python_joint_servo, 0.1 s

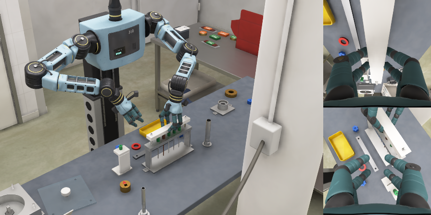R joints 57 81 -74 131 -99 46 -101, 414 -183 230, 30 49 -82, 85 -52 0, 29, tips 19 -23 131, 19 23 131, -19 23 131, -19 -23 131. L joints 68 5 -76 66 -106 78 56, 511 -70 184, -1 -26 -97, 100 -3 0, 27, tips 19 21 130, 19 -22 131, -19 -22 131, -19 21 130. Torso joints 814. Base. Camera 1634 -1195 1269, -61 59 -52, 69 72 0
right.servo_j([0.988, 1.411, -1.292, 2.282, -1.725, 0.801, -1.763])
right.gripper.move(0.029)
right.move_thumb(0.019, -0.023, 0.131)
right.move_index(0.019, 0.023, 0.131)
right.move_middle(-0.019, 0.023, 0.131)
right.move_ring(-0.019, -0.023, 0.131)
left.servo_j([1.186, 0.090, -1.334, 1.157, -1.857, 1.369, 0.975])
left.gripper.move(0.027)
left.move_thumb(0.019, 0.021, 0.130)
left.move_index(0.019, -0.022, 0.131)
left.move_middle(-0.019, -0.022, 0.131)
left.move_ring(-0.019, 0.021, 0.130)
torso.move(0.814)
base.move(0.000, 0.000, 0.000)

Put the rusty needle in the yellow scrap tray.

right.gripper.move(0.030)
left.servo_j([1.219, 0.100, -1.315, 1.189, -1.837, 1.410, 0.997])
left.gripper.move(0.012)
left.move_thumb(0.019, -0.005, 0.119)
left.move_index(0.019, 0.016, 0.110)
left.move_middle(-0.019, 0.016, 0.109)
left.move_ring(-0.019, -0.015, 0.111)
